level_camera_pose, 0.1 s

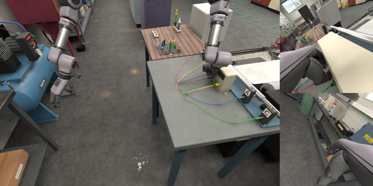R -460 602 572, -2 100 -3, -60 -3 -80, 96, tips 15 -12 123, 26 105 124, 5 106 125, -16 106 122, -40 102 103. L 431 636 780, 11 99 1, 8 0 -100, 22, tips 14 -28 124, 22 -65 125, 5 -65 125, -12 -41 58, -28 -40 53. Base. Camera 702, -4 70 71, 100 6 0
R385651393498600497440497420096t500500500i500500500m500500500r500500500l500500500 L608659445511599501508500400022t500500500i500500500m500500500r500500500l500500500 B500500500

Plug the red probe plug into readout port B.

L603654444511599501508500400025t500502500i501498500m500497500r500501505l500501504
